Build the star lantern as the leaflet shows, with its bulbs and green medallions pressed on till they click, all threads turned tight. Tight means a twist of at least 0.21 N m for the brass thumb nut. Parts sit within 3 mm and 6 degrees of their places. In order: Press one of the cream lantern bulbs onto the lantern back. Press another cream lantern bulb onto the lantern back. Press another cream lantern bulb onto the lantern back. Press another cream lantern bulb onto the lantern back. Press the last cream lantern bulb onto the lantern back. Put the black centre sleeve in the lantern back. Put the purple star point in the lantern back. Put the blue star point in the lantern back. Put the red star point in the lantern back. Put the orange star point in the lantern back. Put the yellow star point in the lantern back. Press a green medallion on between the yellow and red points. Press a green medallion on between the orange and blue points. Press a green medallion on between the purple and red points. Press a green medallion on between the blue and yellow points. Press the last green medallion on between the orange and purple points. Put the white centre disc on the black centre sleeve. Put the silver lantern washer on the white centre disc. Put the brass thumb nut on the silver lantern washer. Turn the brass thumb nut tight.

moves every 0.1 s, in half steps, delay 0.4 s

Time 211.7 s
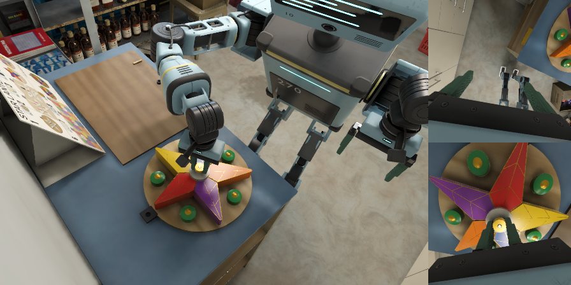C552 R506680365500600500409500542025e477627436 L602638348499600499420500560110e675607334

R498502501500606500500e500492500
R498502501500606500500
R498502501501604502500
R498502501500606500500
R498502501500606500500e504490498
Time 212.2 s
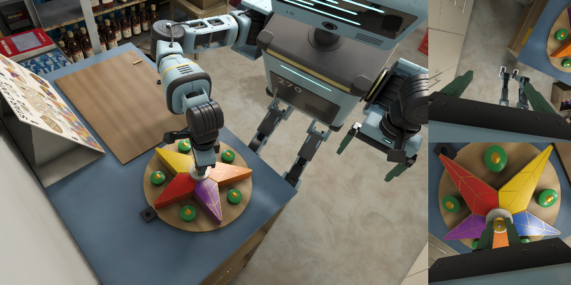C552 R507680365500600500483500599025e477626436 L602638348499600499420500560110e675606334

R498502501501604502500
R498502501500604500500
R498502501500606500500
R498502501500606500500e504486498
R500502500500606500500
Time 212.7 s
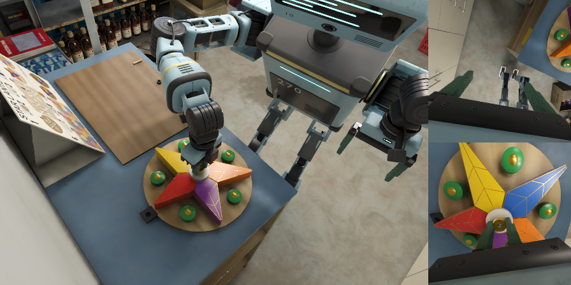C552 R507681365500600500572500569025e478623436 L602638348499600499420500560110e675607334

R500502500500604500500
R500502500500604500500
R500502500500606500500
R500502500500606500500
R500502500500606500500e505484497
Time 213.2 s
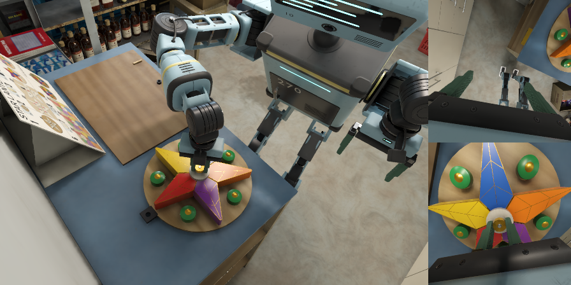C552 R506681365500600500598500479025e478621437 L602638348499600499420500560110e675607334

R500502500500606500500
R500502500500604500500
R500502500500604500500
R500502500500606500500
R499502498500602500500
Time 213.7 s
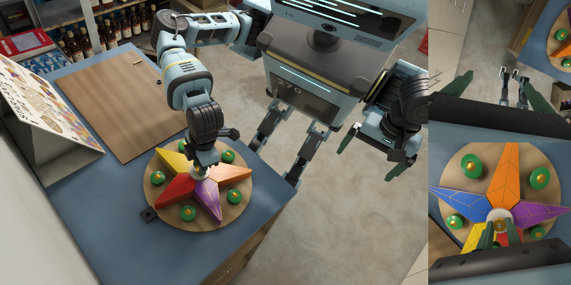C552 R506681365500600500538500407025e479618437 L602638348499600499420500560110e675607334

R499502498500586500500e507484497
R499500498500564500500
R499500498500536500500
hold
hold
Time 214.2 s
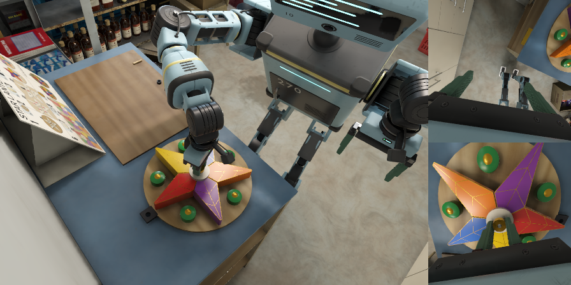C552 R506681365500600500447500415025e480615436 L602638348499600499420500560110e675607334

R499500498500476500512
R499500498500448500500
R499500498500422500500
R500498500500404500500
R500498500500396500500
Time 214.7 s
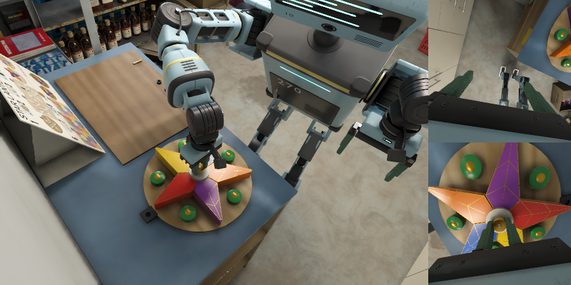C552 R506681365500600500430500428025e480613436 L602638348499600499420500560110e675607334

R500500500500396500500
R500500500500396500500e497510499
R500500500500394500500
R502500499500394500500
R500502500500394500500
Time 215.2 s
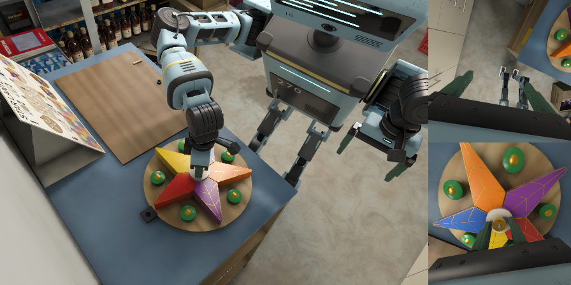C552 R506681365500600500503500400037e479617436 L602638348499600499420500560110e675607334

R500500500500396500500e498506501
R501500502500396500500
R500500500500394500500
R500500500500396500500
R500500500500396500500
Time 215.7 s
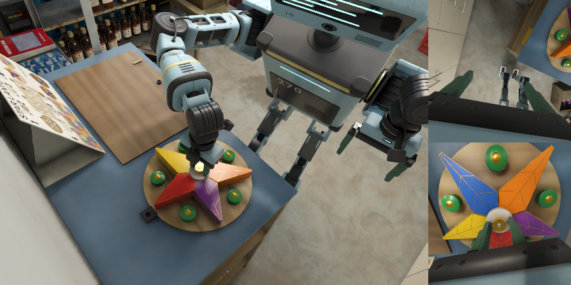C552 R506681365500600500585500447037e478620436 L602638348499600499420500560110e675607334

R500500500500394500500e498506501
R500502500500394500500
R500500500500396500500
R500502500502396499500
R500500500500394500500e499500498
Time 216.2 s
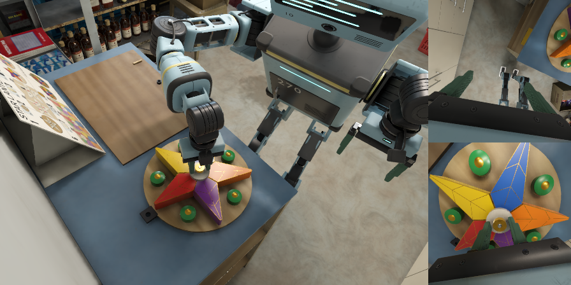C552 R506681365500600500592500540037e478623436 L602638348499600499420500560110e675607334

R500500500500394500500
R500498500500396500500
R500500500500396500500
R500502500500396500500
R500500500500394500500
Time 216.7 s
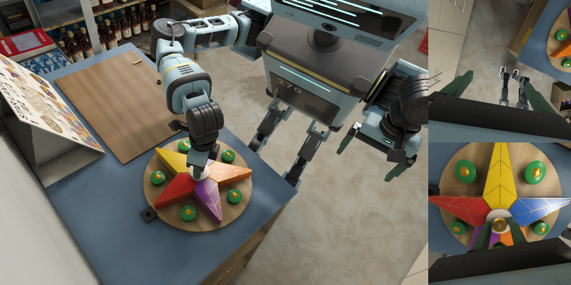C552 R506681365500600500518500598037e477624436 L602639348499600499420500560110e675607334

R500500500502394499500
R500500500500394500500e500498500
R500500500500398500500
R498500501500414500500
R500500500500436500500
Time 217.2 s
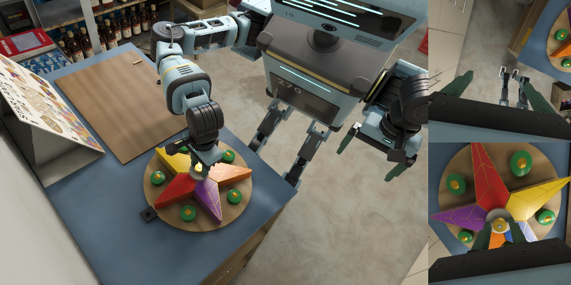C552 R506681365500600500429500571037e477627436 L602638348499600499420500560110e675607334

R500500500500466500500
R500500500500488500500
hold
hold
R500500500500500500463
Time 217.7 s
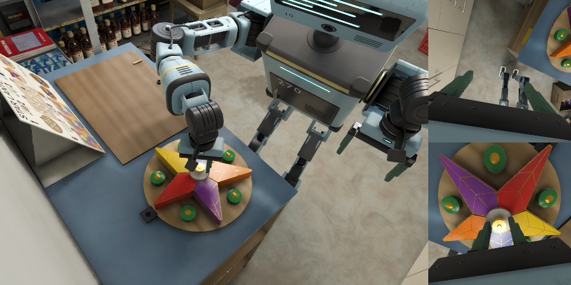C552 R506681365500600500400500502037e477627436 L602638348499600499420500560110e675607334

hold
hold
hold
R500500500500506500500
R500502500500524500500
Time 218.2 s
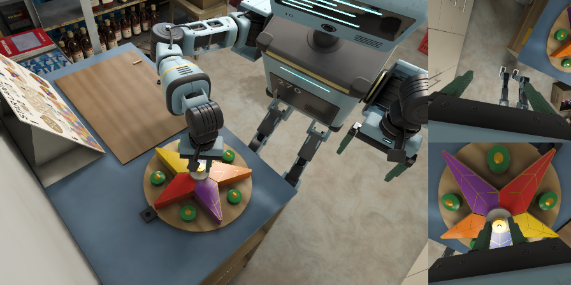C552 R506681365500600500400500499028e477627436 L602638348499600499420500560110e675607334

R500502500500548500500
R500502500501576502500
R500504500501594502500
R500504500500604500500e502488499
R500504500500606500500
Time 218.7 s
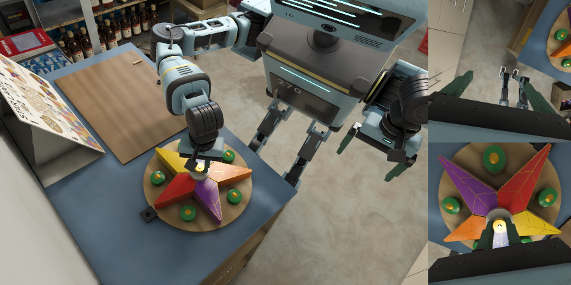C552 R506681365500600500401500512025e477627436 L602638348499600499420500560110e675607334

R500504500500606500500
R500504500500604500500
R500504500500604500500
R500504500500606500500
R500502500500606500500
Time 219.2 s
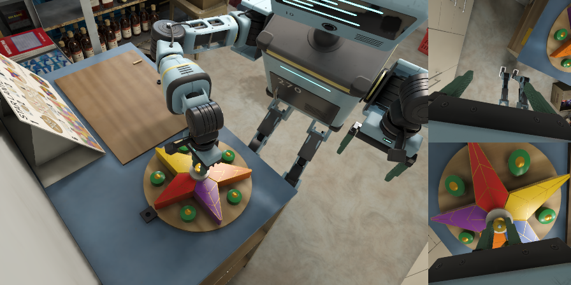C552 R506681365500600500447500585025e477626436 L602638348499600499420500560110e675607334

R500502500500606500500e502488499
R500502500500604500500
R500502500500604500500
R500502500500606500500
R500502500500606500500
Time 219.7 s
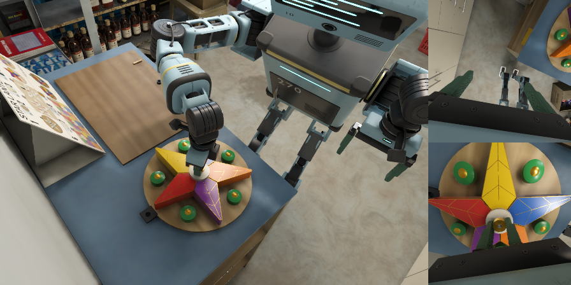C552 R506681365500600500541500591025e477625436 L602638348499600499420500560110e675607334

R500502500500604500500e503488501
R500502500500606500500
R500502500500606500500
R500502500500604500500
R500502500500604500500
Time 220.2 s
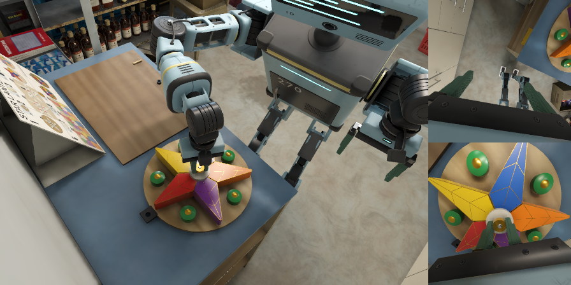C552 R506681365500600500598500518025e478623437 L602638348499600499420500560110e675607334

R500502500500606500500e504488498
R499502498500606500500
R499502498500606500500
R499502498500604500500
R499502498500606500500e504484503
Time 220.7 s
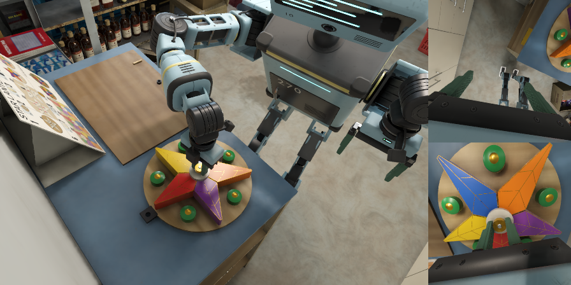C552 R506681365500600500570500429025e478620437 L602638348499600499420500560110e675607334

R499502498500606500500
R499502498500602500500
R499502498500584500500
R499502498500564500500
R499502498500536500500
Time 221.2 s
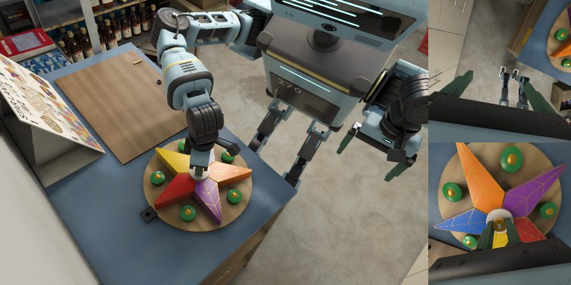C552 R506681365500600500480500402025e479617436 L602638348499600499420500560110e675607334

hold
hold
R500500500500500500500
hold
hold
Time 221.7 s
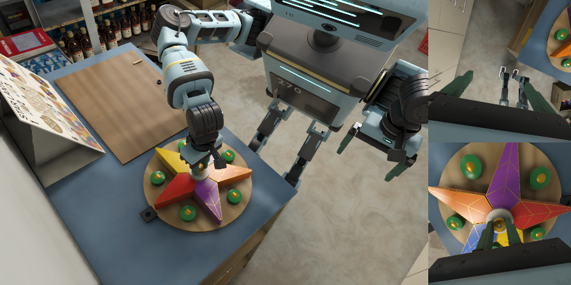C552 R506681365500600500429500430025e480615436 L602638348499600499420500560110e675607334

hold
R499500498500476500512
R499500498500448500500
R500500500500422500500
R500500500500406500500
R500500500500396500500
R500500500500394500500
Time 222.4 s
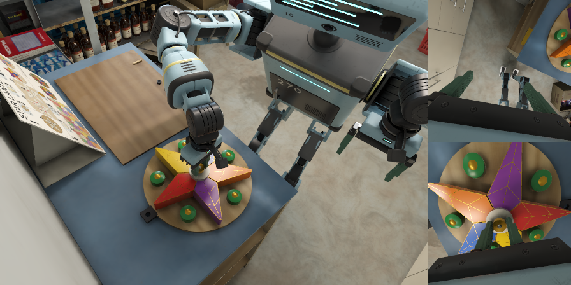C552 R506681365500600500438500422036e480615436 L602638348499600499420500560110e675607334

R500500500500396500500e499506498
R500500500500396500500
R500500500500394500500
R500502500500396500500
R500500500500396500500
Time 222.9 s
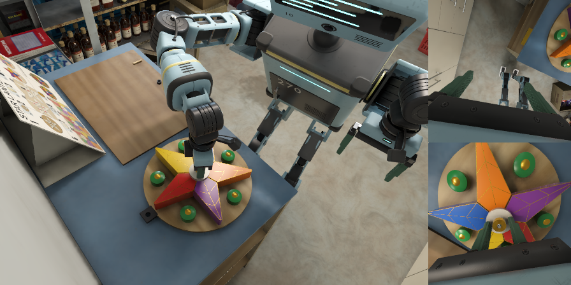C552 R506681365500600500522500402037e479619436 L602638348499600499420500560110e675607334

R500500500500394500500e498506501
R501500502500394500500
R500500500500396500500
R500502500500396500500
R500500500500396500500
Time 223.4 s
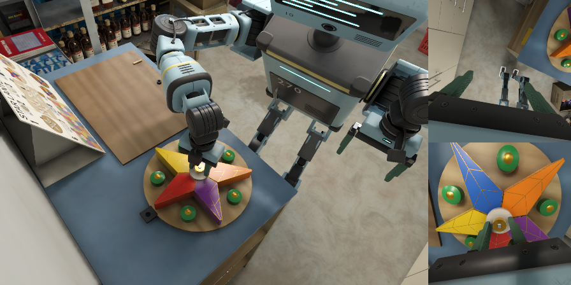C552 R506681365500600500593500463037e478621436 L602638348499600499420500560110e675607334

R500500500500396500500e497504499
R500500500500394500500
R500500500500394500500
R500500500502396499500
R498500501502396499500e500502500
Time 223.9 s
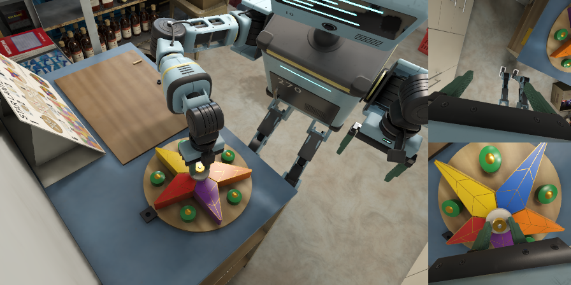C552 R506681365500600500583500556037e478624436 L602638348499600499420500560110e675607334

R500500500500394500500
R500500500500394500500
R500502500500398500500
R500500500500416500500
R500500500500436500500
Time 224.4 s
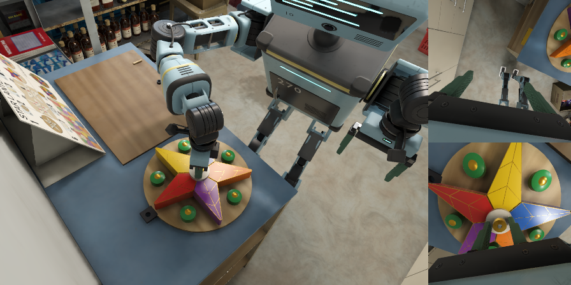C552 R506681365500600500500500600037e477625436 L602638348499600499420500560110e675607334

R500500500500464500500
hold
hold
R500500500500500500463
hold
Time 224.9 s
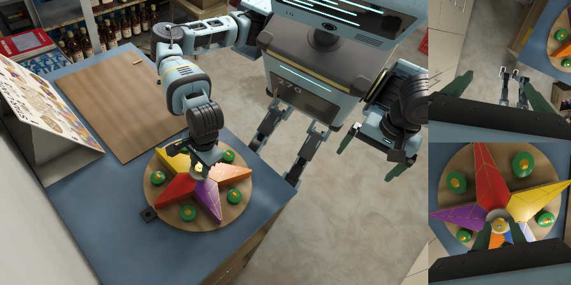C552 R506681365499600500431500572037e477627436 L602638348499600499420500560110e675607334

hold
hold
R500500500500504500500
R500500500500524500500
R500502500500550500500e499492503
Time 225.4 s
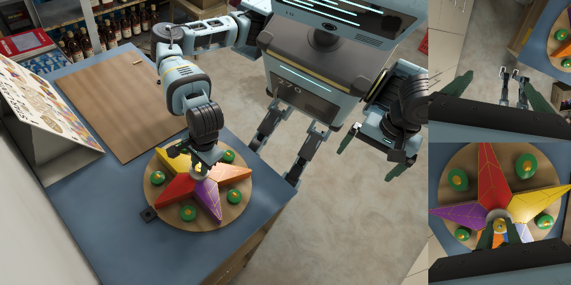C552 R506681365499600500429500571025e477627436 L602638348499600499420500560110e675607334

R500502500500576500500
R500502500500594500500
R500502500500602500500
R500502500500604500500
R500502500500606500500
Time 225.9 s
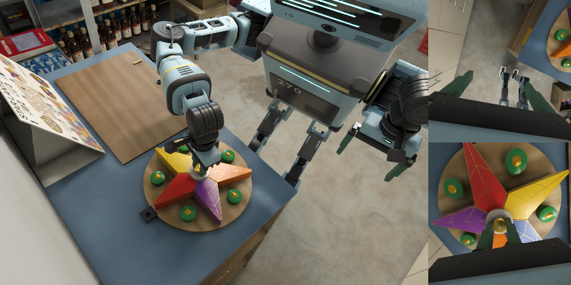C552 R506681365499600500450500586025e477626436 L602639348499600499420500560110e675607334

R500502500500606500500e501490502
R500502500500606500500
R500502500500604500500
R500502500500604500500
R500502500500606500500
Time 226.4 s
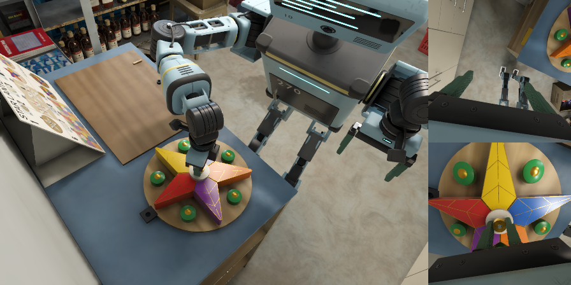C552 R506681365500600500541500591025e477626436 L602638348499600499420500560110e675608334

R500502500500606500500e501490502
R499502498500604500500
R499502498500604500500
R499502498500606500500e504488498
R499502498500606500500
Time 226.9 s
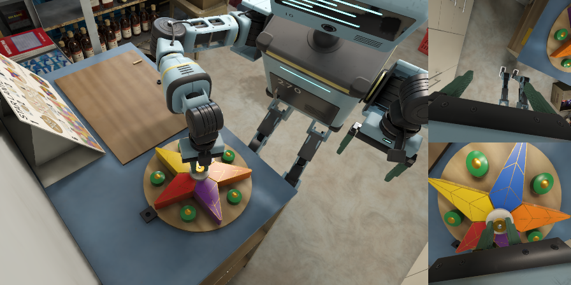C552 R506681365500600500599500517025e478624436 L602638348499600499420500560110e675607334

R499502498500604500500
R499502498501604502500
R499502498501604502500
R499502498500606500500
R499502498500602500500e505484497
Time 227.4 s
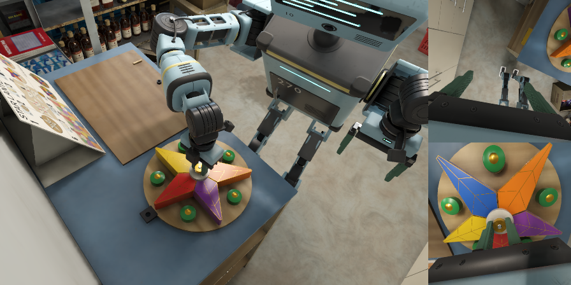C552 R506681365500600500570500428025e478621436 L602638348499600499420500560110e675607334

R499502498500578500500
R500500500500464500500
hold
hold
hold
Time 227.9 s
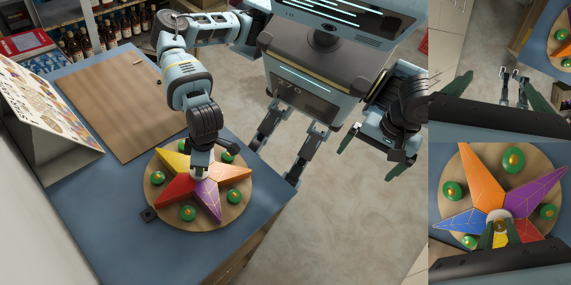C552 R507681365500600500485500401025e479618436 L602638348499600499420500560110e675607334

hold
R500500500500506500500
R500502500500514500500
R500502500500520500500
R500502500500522500500
hold
